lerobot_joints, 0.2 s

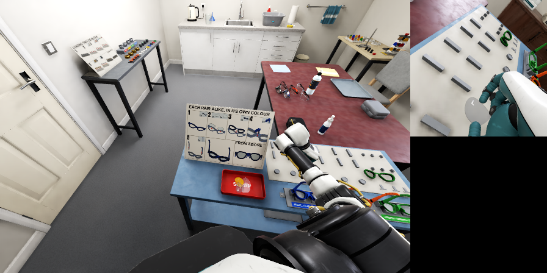R joints 2 47 73 13 -92 109, 292 -663 51, 1 0 -100, -48 -88 -1, 20, tips 17 22 107, 17 70 108, 6 45 64, -10 43 57, -22 41 52. Torso joints 462. Base. Head -23 47. Camera 62 -37 714, 63 -26 -73, -39 -92 0
{"j1.pos": 2.4, "j2.pos": 47.3, "j3.pos": 73.1, "j4.pos": 12.8, "j5.pos": -92.0, "j6.pos": 108.8, "grip.pos": 21, "thumb_x.pos": 16.6, "thumb_y.pos": 22.5, "thumb_z.pos": 106.7, "index_x.pos": 17.3, "index_y.pos": 69.6, "index_z.pos": 108.4, "middle_x.pos": 6.1, "middle_y.pos": 44.8, "middle_z.pos": 63.9, "ring_x.pos": -10.0, "ring_y.pos": 42.7, "ring_z.pos": 57.1, "little_x.pos": -21.7, "little_y.pos": 41.3, "little_z.pos": 52.3, "t1.pos": 462.4, "forward.pos": 0.0, "left.pos": 0.0, "turn_left.pos": 0.0, "pan.pos": -22.9, "tilt.pos": 47.1}

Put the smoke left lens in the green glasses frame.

{"j1.pos": 9.0, "j2.pos": 46.4, "j3.pos": 66.7, "j4.pos": 10.0, "j5.pos": -86.8, "j6.pos": 99.5, "grip.pos": 5, "thumb_x.pos": 16.7, "thumb_y.pos": 24.7, "thumb_z.pos": 105.4, "index_x.pos": 18.0, "index_y.pos": 64.4, "index_z.pos": 106.6, "middle_x.pos": 6.1, "middle_y.pos": 44.9, "middle_z.pos": 63.9, "ring_x.pos": -10.1, "ring_y.pos": 42.9, "ring_z.pos": 56.9, "little_x.pos": -21.3, "little_y.pos": 40.9, "little_z.pos": 52.9, "t1.pos": 462.4, "forward.pos": 0.0, "left.pos": 0.0, "turn_left.pos": 0.0, "pan.pos": -22.9, "tilt.pos": 47.1}
